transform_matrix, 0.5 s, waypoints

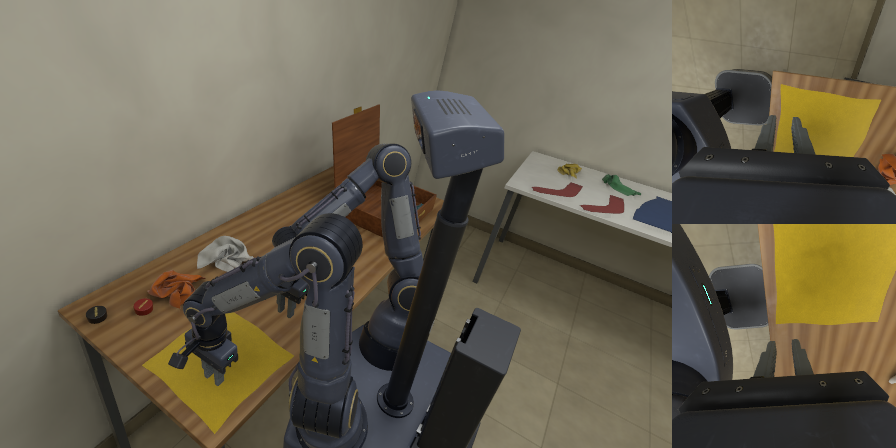R 325 -18 192, 0 0 -100, 100 0 0, 22. L 325 239 193, -1 0 -100, 100 0 -1, 22. Base. Camera -144 619 1006, 40 -73 -55, -84 -54 11
right matrix: -0.003 1.000 0.000 0.325 1.000 0.003 -0.001 -0.018 -0.001 0.000 -1.000 0.192; gripper: 0.022
left matrix: -0.001 1.000 -0.006 0.325 1.000 0.001 0.000 0.239 0.000 -0.006 -1.000 0.193; gripper: 0.022
base: 0.000 0.000 0.000

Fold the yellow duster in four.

right matrix: 0.054 0.999 -0.004 0.309 0.999 -0.054 -0.005 -0.021 -0.006 -0.004 -1.000 0.046
left matrix: 0.056 0.998 -0.001 0.321 0.998 -0.056 0.003 0.244 0.003 -0.001 -1.000 0.047
